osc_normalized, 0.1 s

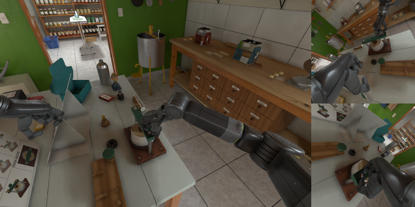R 501 -26 167, 1 0 -100, 63 77 1, 10, tips 17 29 107, 18 64 107, 6 44 65, -10 42 57, -22 42 52. L 421 301 311, 0 -1 -100, -77 64 0, 18, tips 17 -24 106, 17 -70 108, 6 -44 74, -10 -40 66, -22 -39 59. Base. Camera 80 -7 665, 78 -8 -62, -10 -99 0

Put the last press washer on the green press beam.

[0.000, 0.000, 0.000, 0.000, 0.000, 0.000, 0.84, 0.000, -0.006, 0.006, -0.006, 0.012, 0.006, 0.000, 0.000, 0.000, 0.000, 0.000, 0.000, 0.000, 0.000, 0.000, 0.000, 0.000, 0.000, 0.000, 0.000, 0.000, 0.63, 0.000, 0.000, 0.000, 0.000, 0.000, 0.000, 0.000, 0.000, 0.000, 0.000, 0.000, 0.000, 0.000, 0.000, 0.000, 0.000, 0.000, 0.000]
